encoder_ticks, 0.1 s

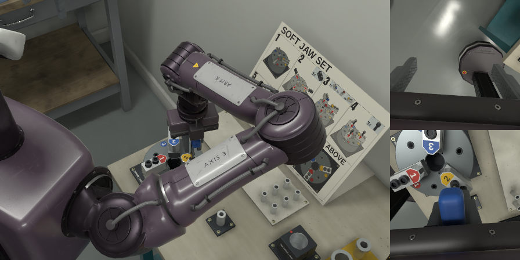R joints 122 37 -118 118 -72 19 123, 418 -144 1045, 0 0 -100, 70 -71 0, 19. L joints -25 145 26 89 -78 48 120, 495 346 1214, 0 0 -100, 0 -100 0, 110. Torso joints 777. Base. Camera -191 -500 1973, 55 31 -78, 51 -86 1
3442,2473,708,3396,1229,2261,3452,19,1766,3701,2348,3066,1163,2598,3418,110,777,0,0,2048

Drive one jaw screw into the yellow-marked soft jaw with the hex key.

3445,2472,712,3395,1225,2268,3634,0,1767,3700,2348,3066,1163,2598,3418,110,777,0,0,2048
